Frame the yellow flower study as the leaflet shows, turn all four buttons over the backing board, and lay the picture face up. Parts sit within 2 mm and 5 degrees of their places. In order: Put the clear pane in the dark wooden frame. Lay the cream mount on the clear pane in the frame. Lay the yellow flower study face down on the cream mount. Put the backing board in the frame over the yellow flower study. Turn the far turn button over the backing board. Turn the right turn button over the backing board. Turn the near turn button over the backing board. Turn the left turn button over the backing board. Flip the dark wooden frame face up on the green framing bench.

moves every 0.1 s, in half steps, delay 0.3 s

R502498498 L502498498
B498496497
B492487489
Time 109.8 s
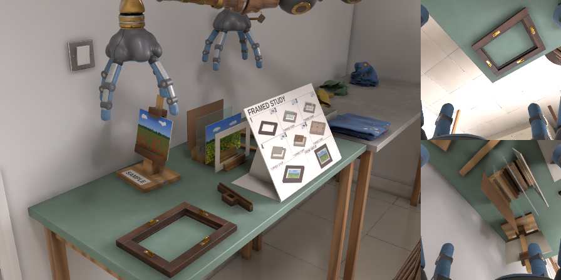C522 R523578630500600500449500414195t500390679i609500679m500609679r391500679e627516634 L458579502500600500551500586196t500610679i610500679m500390679r390500679e559515528

B484476479
B477466470
B471457462
B468452458
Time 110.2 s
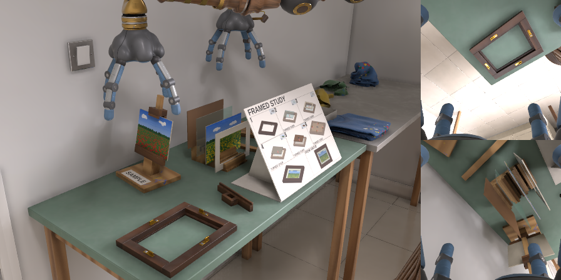C522 R528578633501600500447501415195t500390679i609500679m500609679r391500679e632515636 L460580507501600500553499585196t500610679i610500679m500390679r390500679e562515531

B467451457
B469454459
B473460464
B478468471
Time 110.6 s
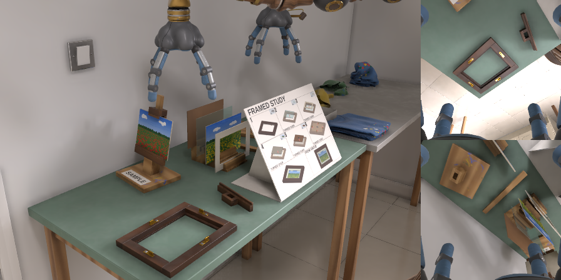C522 R569578658500600500437500422195t500390679i609500679m500609679r391500679e668516646 L487578541500600500563500578196t500610679i610500679m500390679r390500679e587515549

B485478479
B493489489
hold
hold
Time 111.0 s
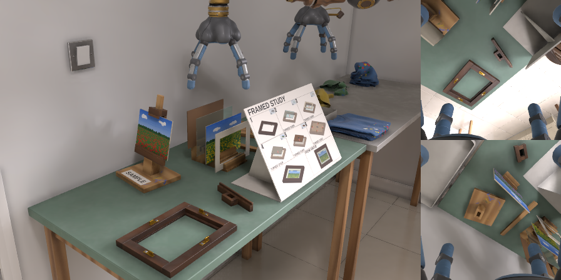C522 R605578673499600499429499429195t500390679i609500679m500609679r391500679e704515652 L511578565500600499571501571196t500610679i610500679m500390679r390500679e612515565

hold
hold
hold
hold
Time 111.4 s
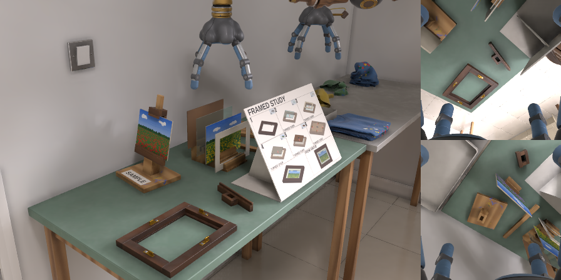C522 R607578674500600500429500430195t500390679i609500679m500609679r391500679e709515653 L511579567500600500571500570196t500610679i610500679m500390679r390500679e616515567

hold
hold
hold
hold
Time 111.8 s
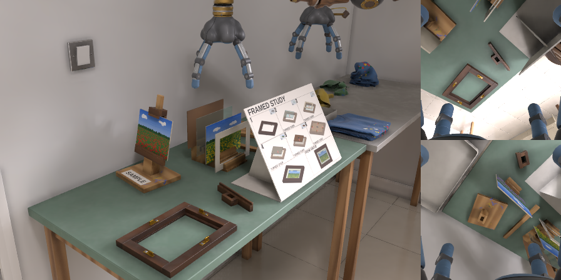C522 R608578675500600500428500430195t500390679i609500679m500609679r391500679e710516653 L513578568500600500571500570196t500610679i610500679m500390679r390500679e617515567

hold
R503496497 L503496497
Re493502503 Le494504502
Re493506505 Le493508505
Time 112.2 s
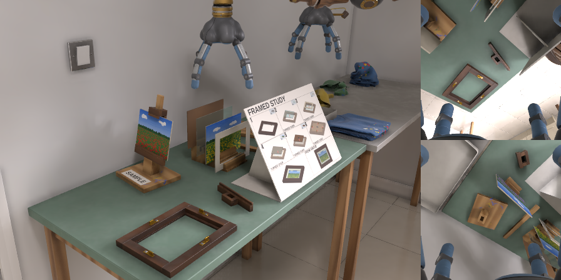C522 R607578675500600500429500430195t500390679i609500679m500609679r391500679e710515653 L512579568500600500571500570196t500610679i610500679m500390679r390500679e617515567

Re492508506 Le492508506
Re492510506 Le492508506
Re492512506 Le492512506
Re492514508 Le492514506
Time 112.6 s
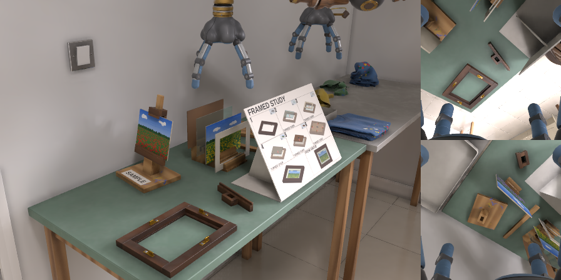C522 R608578675500600500429500430195t500390679i609500679m500609679r391500679e710517653 L513578568500600500571500570196t500610679i610500679m500390679r390500679e617516568

R501496497e491516510 Le491516508
Re491518510 Le491518508
Re490518511 L501496497e491520508
Re490520511 Le489520509
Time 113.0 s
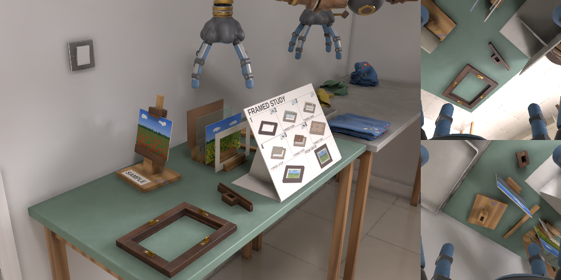C522 R608578675500600500429500430195t500390679i609500679m500609679r391500679e710520654 L513578568500600500571500570196t500610679i610500679m500390679r390500679e617519569

Re490522511 Le489522509
Re490522511 Le489522509
Re490520511 Le489522509
Re490520511 Le489520509
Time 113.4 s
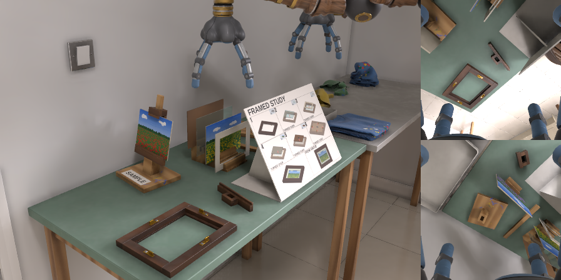C522 R608578675500600500429500430195t500390679i609500679m500609679r391500679e710525656 L513578568500600500571500570196t500610679i610500679m500390679r390500679e616524571

Re490520511 Le487520510
Re488522512 Le487522510
Re488522512 Le487524510
Re487522510 Le487522510
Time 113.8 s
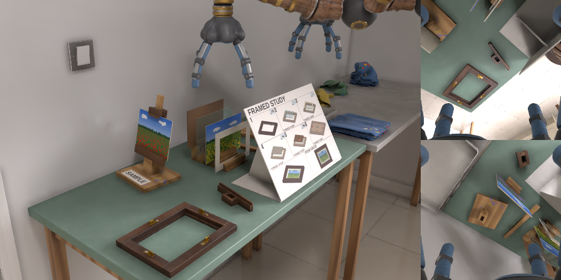C522 R608578675500600500429500430195t500390679i609500679m500609679r391500679e709531659 L513578568500600500571500570196t500610679i610500679m500390679r390500679e615530573

Re487522510 Le487520510
Re487520510 Le486522508
Re487520510 Le486522508
Re487520510 Le486520508
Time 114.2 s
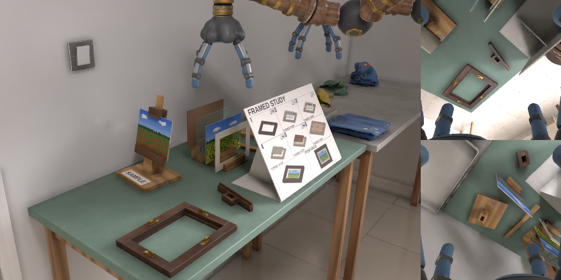C522 R608578675500600500429500430195t500390679i609500679m500609679r391500679e708536661 L513578568500600500571500570196t500610679i610500679m500390679r390500679e613535575

Re487520510 L501500497e486520508
Re487520510 Le486520508
Re487520510 Le486520508
Re488516512 Le486520508
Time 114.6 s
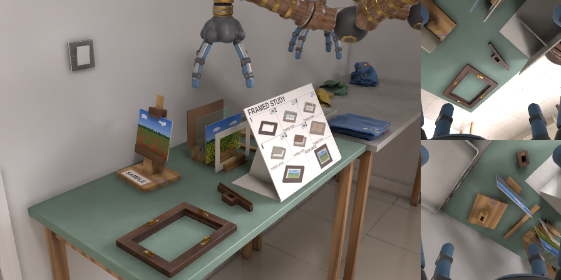C522 R608578675500600500429500430195t500390679i609500679m500609679r391500679e706542663 L513578568500600500571500570196t500610679i610500679m500390679r390500679e611540577

Re491508515 Le485518506
Re493502514 Le487512506
Re494500511 Le490508507
R500500496e495502509 L500502496e492504508
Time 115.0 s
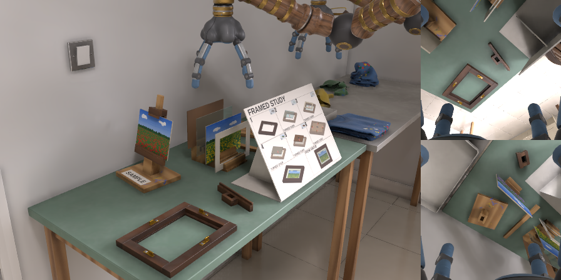C522 R608578675500600500429500430195t500390679i609500679m500609679r391500679e704546665 L513578568500600500571500570196t500610679i610500679m500390679r390500679e609546579

Re495500509 Le494502507
hold
R501500497e495500504 Le495500504
hold
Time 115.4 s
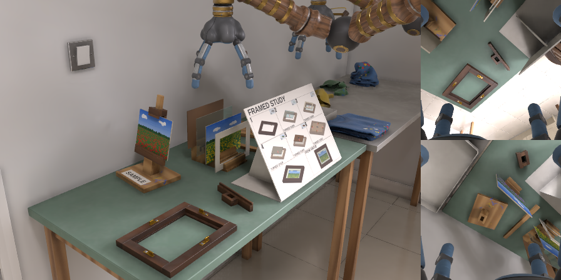C522 R608578675500600500429500430195t500390679i609500679m500609679r391500679e704547668 L513578568500600500571500570196t500610679i610500679m500390679r390500679e608548580

hold
hold
hold
L501500502500498500500t500498500i498500500m500502500r502500500e501490506
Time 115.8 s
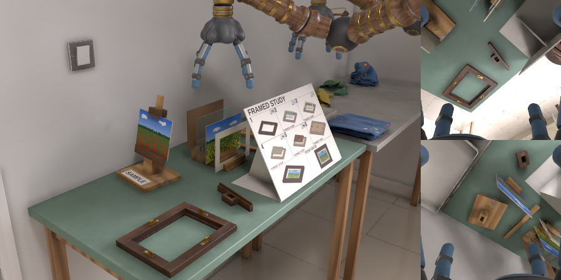C522 R608578675500600500429500430195t500390679i609500679m500609679r391500679e704548669 L513578568500600500571500570196t500610679i610500679m500390679r390500679e608548582

L499500507500496500500t500493500i493500500m500507500r507500500e503480512
L498502516503494501500t500488500i488500500m500512500r512500500e506476513
L498502520503490501500t500489500i489500500m500511500r512500500e508472514
L499504524503486501500t500492500i489500500m500511500r511500500e512462519
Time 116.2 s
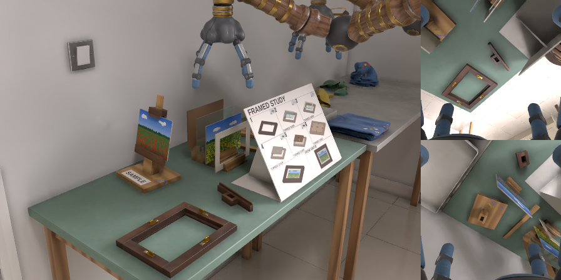C522 R608578675500600500429500430195t500390679i609500679m500609679r391500679e704548669 L513578568500600500571500571196t500608679i608500679m500392679r392500679e608547582

L498508527503486503500t500495500i489500500m500511500r511500500e515458520
L498510527503484503500t500495500i489500500m500511500r511500500e515456520
L499510529503484503500t500494500i489500500m500511500r511500500e514456518
L498512527503484503500t500493500i489500500m500511500r511500500e513458516
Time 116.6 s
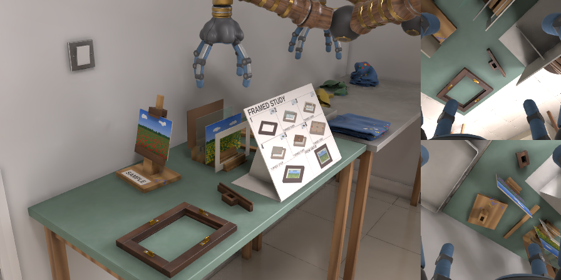C522 R608578675500600500429500430195t500390679i609500679m500609679r391500679e704548669 L512580574500600502564499577170t500595679i594500679m500406679r406500679e611541586

L498514525503482503500t500492500i489500500m500511500r511500500e510460513
L498514525503482501500t500492500i489500500m500511500r512500500e508476508
L498514525503482503500t500491500i488500500m500512500r512500500
L499516522503482503500t500491500i488500500m500512500r512500500
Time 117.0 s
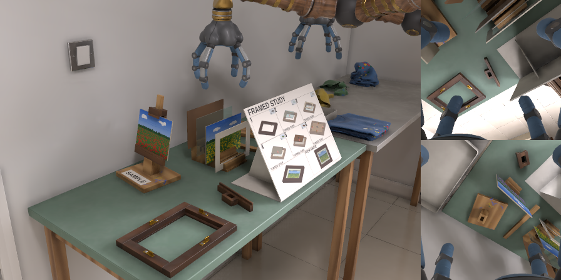C522 R608578675500600500429500430195t500390679i609500679m500609679r391500679e704548669 L511583581498600504554498584148t500587679i580500679m500420679r420500679e615531590

L499516522505482502500t500491500i488500500m500512500r512500500
L498516520505482502500t500491500i488500500m500512500r512500500
L498516520503482503500t500490500i488500500m500512500r512500500
L499516522503482503500t500488500i488500500m500512500r512500500
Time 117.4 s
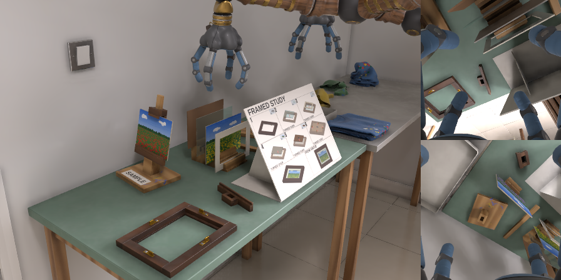C522 R608578675500600500429500430195t500390679i609500679m500609679r391500679e704548669 L511586587496600506541496591124t500576679i567500679m500433679r434500679e617528591

L499518522505482502500t500488500i487500500m500513500r513500500
L498518520505482502500t500488500i487500500m500513500r513500500
R500498496 L498518520503482503500t500487500i487500500m500513500r513500500
L499518522503482503500t500487500i487500500m500513500r513500500
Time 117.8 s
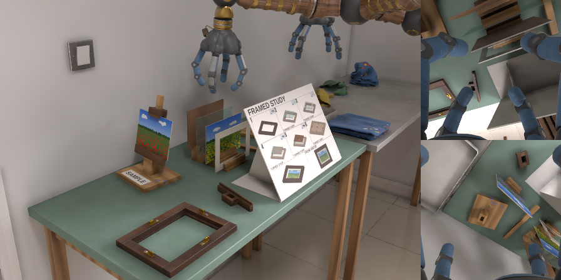C522 R608578675500600500429500430195t500390679i609500679m500609679r391500679e704548669 L510590593493599508528494596096t500563679i552500679m500448679r448500679e619529592

L499518522505482502500t500487500i487500500m500513500r513500500e498514496
L499520522505482502500t500487499i487500499m500513499r513500499e496518495
L498520520503482501500t500487499i488500499m500512499r508500499
L499520522503484501500t500487500i494500500m500506500r506500500
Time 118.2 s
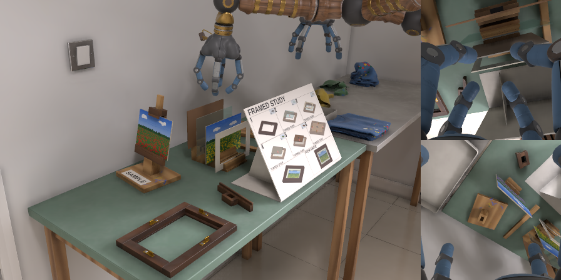C522 R608578675500600500429500430195t500390679i609500679m500609679r391500679e704548669 L510594599490599509514492599065t500547679i537500679m500463679r463500679e621530592

L499520522505486502500t500489500i495500500m500505500r505500500
L498518520505488502500t500497500i498500499m500502499r502500499
L498514516503488501500t500494496i487500494m500513494r514500494
L498510510501492502500t500498500i499500500m500501500r501500500
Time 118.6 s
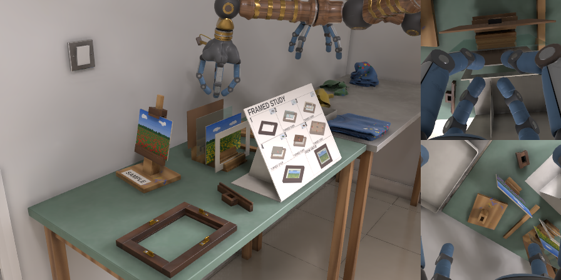C522 R608578675500600500429500430195t500390679i609500679m500609679r391500679e704548669 L509599604488599510500490599037t500531679i525500679m500475679r474500679e622532591

L500506504501496502500t500497499i497500499m500503499r503500499
Lt500491496i488500493m500512493r511500493
L499498498t500481490i474500484m500526484r525500484
Lt500485492i478500487m500522487r521500487
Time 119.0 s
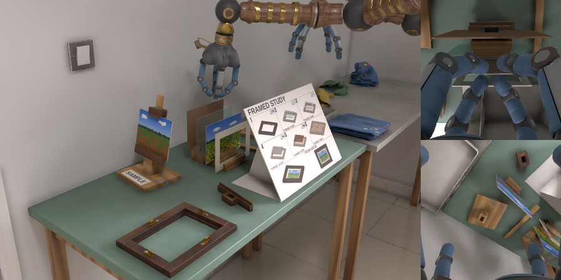C522 R608578675500600500429500430195t500390679i609500679m500609679r391500679e704548669 L509602608487599511493488599025t500525677i519500677m500481677r481500677e622534591

Lt500493497i488499493m500512493r512499494
Lt500511506i514499507m500486507r486499508
Lt500509506i515499507m499485507
L502498495r486499506
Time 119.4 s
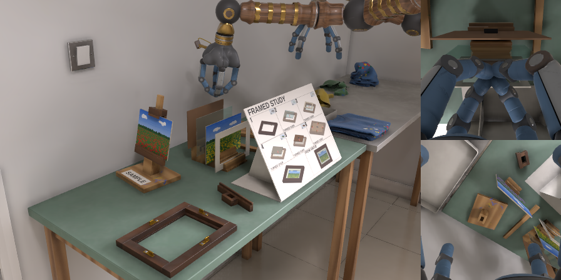C522 R608578675500600500429500430195t500390679i609500679m500609679r391500679e704548669 L509602608486598511493488599004t500514672i509502671m500491672r491502671e622534591

Lm500494503
Lr498500501
Li500499500m501500500r500499500
hold
